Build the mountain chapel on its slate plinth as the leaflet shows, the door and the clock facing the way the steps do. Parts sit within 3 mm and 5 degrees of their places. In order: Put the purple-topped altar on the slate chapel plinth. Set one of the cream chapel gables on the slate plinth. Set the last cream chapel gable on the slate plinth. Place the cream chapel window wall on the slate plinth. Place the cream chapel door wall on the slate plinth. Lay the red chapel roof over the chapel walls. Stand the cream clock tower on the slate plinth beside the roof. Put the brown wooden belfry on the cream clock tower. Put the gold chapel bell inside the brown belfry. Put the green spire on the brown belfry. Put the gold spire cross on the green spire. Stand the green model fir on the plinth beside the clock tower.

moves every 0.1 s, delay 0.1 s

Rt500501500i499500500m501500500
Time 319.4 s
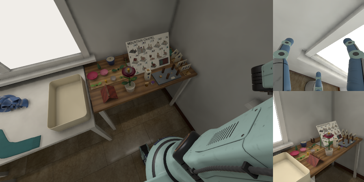C557 R655577317590534526535477409142t500418647i571541647m429541647e542506257

R496503503501501501500t500512500i490494500m510494500
R489508507502502502500
R479516514503503503500t500510499i491495499m509495499
R469524520505505505500t500507499i491495499m509495499
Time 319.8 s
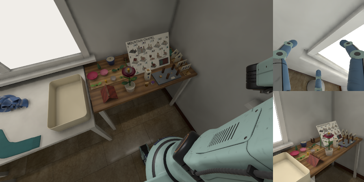C557 R651580319590535525533480408126t500429647i561535647m439535647e542506257

R462531525507508508500t500506500i490495500m510495500
R458533528508509509500t500505500i490494500m510494500
R457534529509510510500t500506500i489494500m511494500
R457534529510511511500t500507500i490494500m510494500
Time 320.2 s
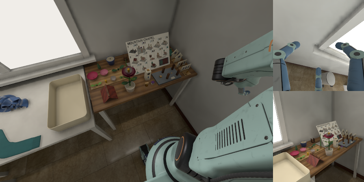C557 R634593330588543519524493403104t500437647i550529647m450529647e548506262

R457534530511511512500t500508500i490494500m510494500
R457534530511511512500t500508500i490494500m510494500
R457534529512512513500t500509500i490494500m510494500
R457534529512512513500t500509500i490494500m510494500
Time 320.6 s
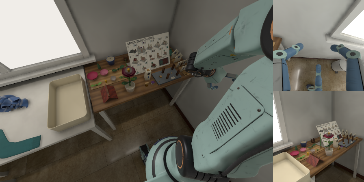C557 R615609342583555512506512401079t500446646i538522647m462522647e552508277

R457534530513513513500t500511500i490494500m510494500
R458533530513513513500t500512500i496497500m504497500
R458534530513512514500t500512500i496497500m504497500
R457534530513512514500t500512500i497498500m503498500
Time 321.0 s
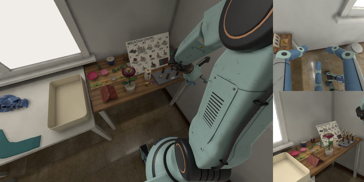C557 R595624355573568508483529406055t500460647i529516647m471516647e549514292

R458534529513513514500t500504499i492496498m508496498
R458534529513513514500t500513496i479489492m521489492
R457534530513512513500t500505499i495497498m505497498
R458534530512512513500t500512497i490494496m510494496
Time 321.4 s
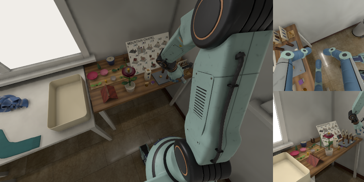C557 R576639367560580509459540418027t500473644i516509643m484509643e545521305

R458535530512512513500t500496502i511506504m489506504
R458534530512511512500i510506504m490506504
R457534530512510512500
R458534529511510511500t500497501
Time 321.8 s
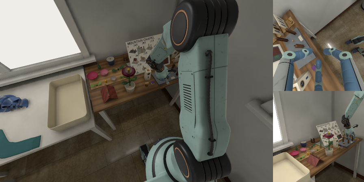C557 R556654380547587513439543434038t500472646i523513646m477513646e539531316

R459534529510509510500
R460532528509508509500
R468526523507506507500
R478518516505504505500
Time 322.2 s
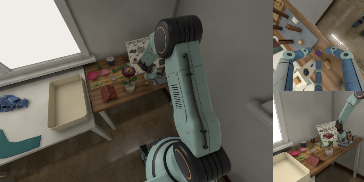C557 R538669391537591519425542448043t500470646i525515647m475515647e531543325

R488510510
hold
R500501501501500501500
hold
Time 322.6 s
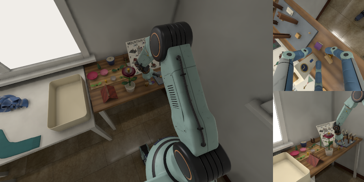C557 R533672394535591521423541451043t500470646i525515647m475515647e528548328

hold
hold
R502505501
R504511502
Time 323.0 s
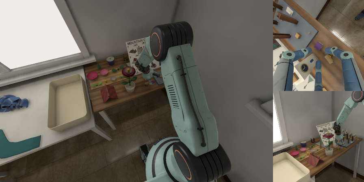C557 R533673395534591521422541452043t500470646i525515647m475515647e529548328

R507518504
R509522505
R510522505
R509520505
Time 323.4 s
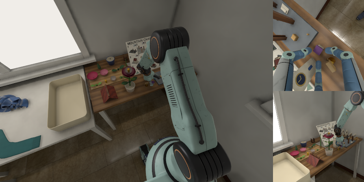C557 R537681396535591521422540452043t500470646i525515647m475515647e529553332

R505514503
R503508502
R501503501
hold
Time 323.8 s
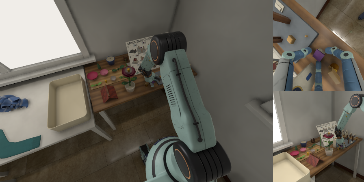C557 R539686398534591521422541452043t500470646i525515647m475515647e530558335

hold
Rt500505500i496497500m504497500
hold
Rt500505500i495497500m505497500
Rt500505500i495498500m505498500
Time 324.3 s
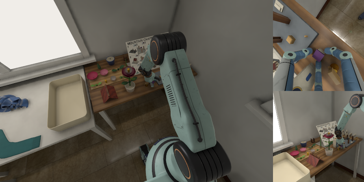C557 R539686398534591521422541452037t500474646i523513647m477513647e530559335

Rt500505500i495498500m505498500
Rt500505500i495498500m505497500
Rt500505500i495497500m505497500
Rt500501500i499499499m501499499
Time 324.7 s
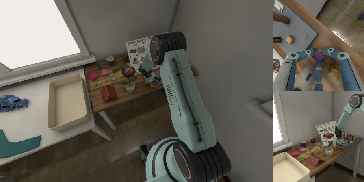C557 R539686398534591521422541452026t500479647i518511647m482511647e530559335

Rt500503498i495497497m505498497
Rt500506497i490495495m510495495
Rt500508496i488494494m512494494
R500497500
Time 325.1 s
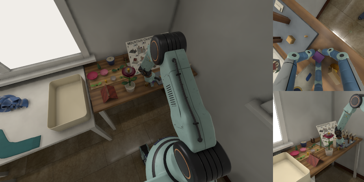C557 R539686398534591521422541452022t500482645i517509646m483509646e530559335

R500493500t500504498
R500487500t500502499i488496495
R500482500m512498495
R500483500
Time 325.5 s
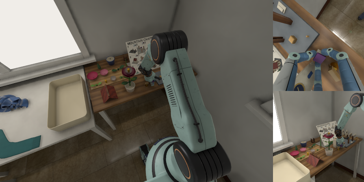C557 R539683397534591521422541452018t500485644i517507646m484507645e530556334

R500487500i488497495
R500493500
Rt500502500
hold
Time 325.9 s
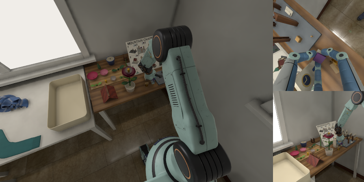C557 R539678398534591521422541452018t500485644i517507646m484507645e531552332

Rm512499496
R500499500500499500500i488498495m512499495
R500492502501496499500m513499495
R499483504502491499500i487498495
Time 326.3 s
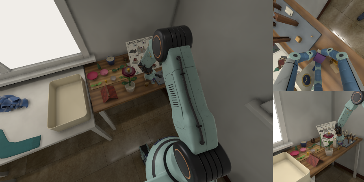C557 R539677398534591522423541451018t500485645i517508646m484508646e531552332

R498471507502484498500t500501499i488498495m512499495
R497463510503478496500
R497459513504475495500
R497460515505474494500i487498495
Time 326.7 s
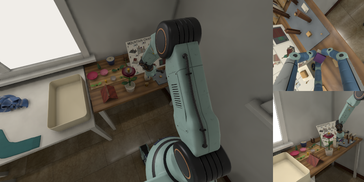C557 R538666401532589533437545437018t500485644i517508646m484508646e533543326

R497463517505473493500
R497466517504473493500
R497468516504474492500
R497470515504474491500
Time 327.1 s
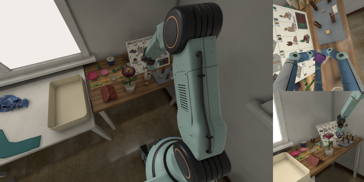C557 R536649408523583550472555421018t500485644i517508646m484508646e536534318

R497472514503474490500t500500501
R497473514503474489500m513499495
R497476513503475489500i486498494
R497478512503475488500t500501499
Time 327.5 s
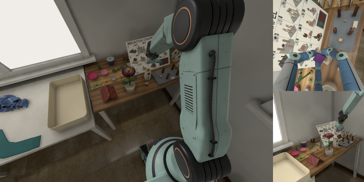C557 R535636415514578561513560421019t500485645i517508646m484508646e539528313

R497478511504475487500t500503498i489496495m510495496
R498479510504475487500
R498482510503476487500m511496495
R498482510504476486500
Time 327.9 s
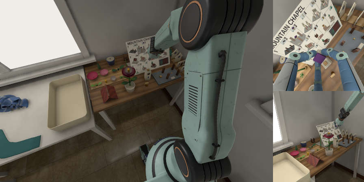C557 R533626419504573569552557437018t500485644i517507646m483507646e541525310

R499483510504476485500m511498495
R499485509504477485500
R499486509504479486500
R500487508505481487500m511499496
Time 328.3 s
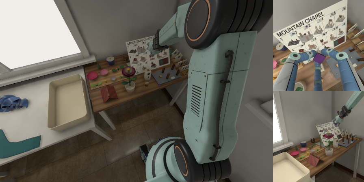C557 R532619424495568573582544464018t500485644i517507646m484506645e544524309

R500487509506480486500
R500487509507479486500
R501488509508478485500
R501488509508478483500
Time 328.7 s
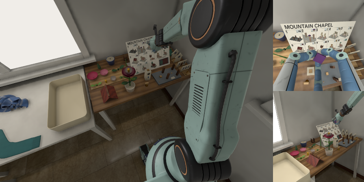C557 R532614427486565575596527495018t500485644i517507646m484507646e546524309

R500490509508479483500
R500491508508479483500
R501492507508479483500t500502499
R501494506508479483500
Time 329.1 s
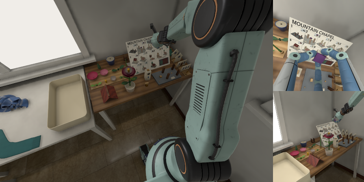C557 R532609431478560577596500528018t500485644i517507646m484507646e548524310

R501496505507479483500i488497495
R501498504507479483500m512497495
R502500503507479483500i488498495
R502502502506479483500
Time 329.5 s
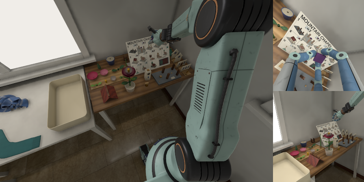C557 R532607433469558575579472555018t500485644i517507646m484507646e550525312

R503504501506478482500
R504507500505478482500
R504508499505479483500m512498495
R505510497504479483500
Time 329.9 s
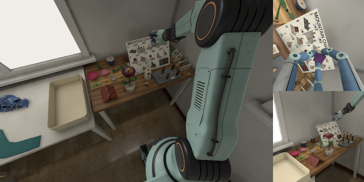C557 R533609433461561569546448572018t500485644i517507646m484507646e552528314

R507512496504478483500
R508514496504478483500
R509516496503478484500t500501499
R511516495502477484500
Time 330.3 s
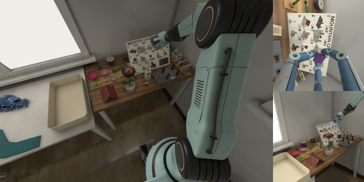C557 R535614431457568560506436577018t500485644i517507646m484507646e555531318

R512518494502477484500
R513519494502477484500
R515521494501477484500m512497494
R517522494500477485500i487499495
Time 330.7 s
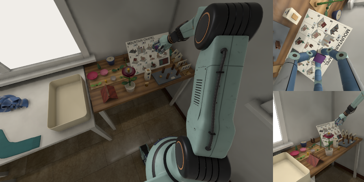C557 R541623428456577547464437569018t500485644i517507646m484507646e557535322

R519523493500477485500t500501500
R520524493500476485500
R515517495499482489500
R507508498i488498495m513498495
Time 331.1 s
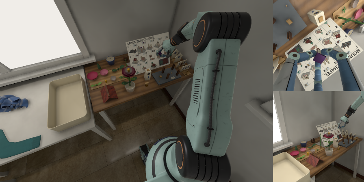C557 R549633425461586532429449549018t500485644i517507646m484507645e560542327

R501502499500499499500
hold
R500499500
R507507498499494496500
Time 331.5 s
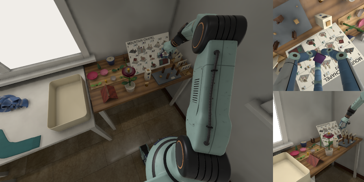C557 R551635424462588529424453544018t500485645i517507646m484507646e561543329

R517518496499483490500i487498495
R524525495498477487500
R528528495497476487500m513498494
R530529496496475487500
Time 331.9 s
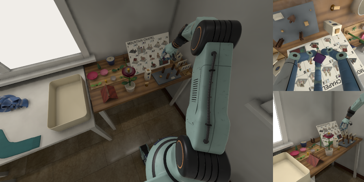C557 R558642423468593520411463527018t500485645i517507646m484507646e563548332

R531530497496475487500
R533533501496475486500i488498495
R534536504496476486500
R533538509497477487500
